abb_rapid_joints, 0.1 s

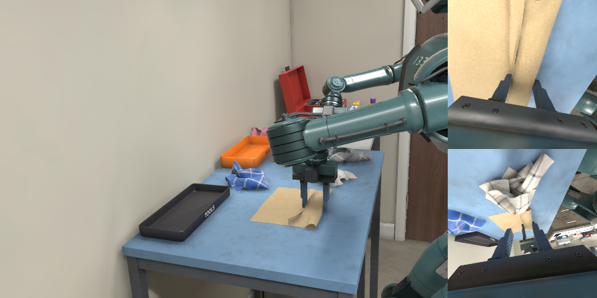R joints 57 78 -67 116 117 -61 -64, 370 -225 121, 0 67 -74, -100 1 1, 41. L joints 77 16 -99 105 74 -81 0, 362 0 16, 1 0 -100, -100 2 -1, 45. Torso joints 372. Base. Camera 142 1076 499, 39 -88 -28, -92 -39 -7
T_ROB_R: MoveAbsJ [57.1,78.4,-67.4,116.5,117.3,-61.5,-63.9], vmax, fine, tool0;
T_ROB_R: g_MoveTo 40.5;
T_ROB_L: MoveAbsJ [76.8,16.1,-98.9,104.6,74.0,-81.4,-0.2], vmax, fine, tool0;
T_ROB_L: g_MoveTo 44.6;
Set_torso [372.5];
Set_base [0.0,0.0,0.0];

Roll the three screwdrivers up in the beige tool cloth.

T_ROB_L: g_MoveTo 39.6;
